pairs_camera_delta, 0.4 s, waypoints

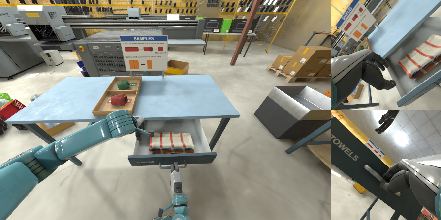R 44 314 600, -2 -11 99, -1 -99 -11, 1, tips 15 41 123, 22 56 125, 5 57 125. L -119 114 536, 0 74 67, 2 67 -74, 45, tips 15 -16 124, 21 -77 125, 4 -77 125. Base. Head 0 42. Camera 1367, 0 -74 -67

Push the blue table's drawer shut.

R: position x=-1 y=-2 z=-4 rotation rx=+0.4 ry=+0.0 rz=+0.0 grip=-1 thumb thumb_x=+4 thumb_y=+29 thumb_z=-16 index index_x=-2 index_y=-22 index_z=-11 middle middle_x=+0 middle_y=-10 middle_z=-5 | L: position x=+0 y=+0 z=-1 rotation rx=+0.0 ry=+0.0 rz=+0.1 grip=-1 thumb thumb_x=+0 thumb_y=+0 thumb_z=+0 index index_x=+1 index_y=+0 index_z=+0 middle middle_x=+0 middle_y=+0 middle_z=+0 | base forward=+0 left=+0 turn_left=+0.0 | head pan=+0.1 tilt=-0.1
